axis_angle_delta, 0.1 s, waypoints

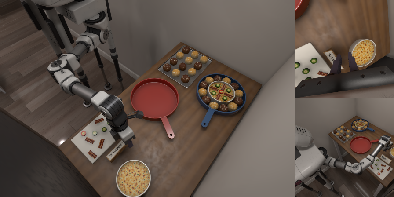R 811 -333 109, 29 -6 -96, 94 -19 30, 21. Camera 1032 -456 830, -36 40 -84, 75 66 0

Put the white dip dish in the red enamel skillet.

position: 3.0 -5.0 -2.6; rotation: -0.09 -0.20 -0.98 10.5
